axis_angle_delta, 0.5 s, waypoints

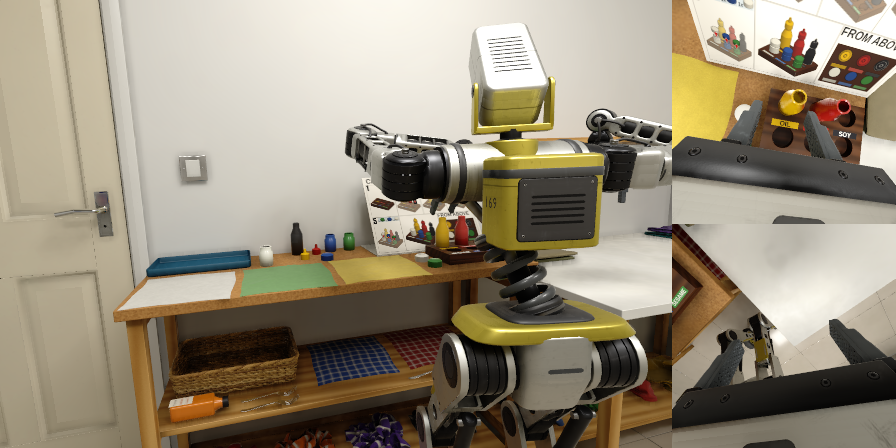R 260 -360 192, 0 0 -100, -26 -97 0, 110. L 424 17 161, 56 10 -82, 20 -98 1, 55. Base. Camera -730 395 301, 99 -3 -15, -4 -100 -4

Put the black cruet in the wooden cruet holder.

right position: 0.0 0.0 0.0; rotation: -0.99 -0.13 -0.08 0.1
left position: 1.3 20.3 0.7; rotation: 0.16 -0.04 0.99 1.3
base: 0.0 0.0 0.0
